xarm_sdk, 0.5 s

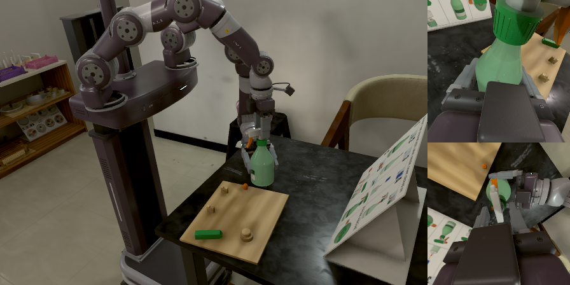R 450 84 948, -1 -1 -100, -75 66 0, 44. L 453 74 815, 63 -68 -37, -73 -68 1, 82. Base. Camera 909 -806 1488, -52 70 -49, 83 55 -10
right.set_servo_cartesian([449.5, 84.4, 948.0, 179.9, -1.0, -131.7])
right.set_gripper_position(395)
left.set_servo_cartesian([453.3, 74.0, 814.6, 178.2, -68.3, -45.4])
left.set_gripper_position(738)
base.move(0.0, 0.0, 0.0)

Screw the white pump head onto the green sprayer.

right.set_servo_cartesian([449.2, 83.9, 972.9, 180.1, -0.5, -130.7])
left.set_servo_cartesian([453.5, 74.3, 815.1, 178.0, -68.3, -45.3])
left.set_gripper_position(651)
base.move(0.1, -0.2, 0.0)
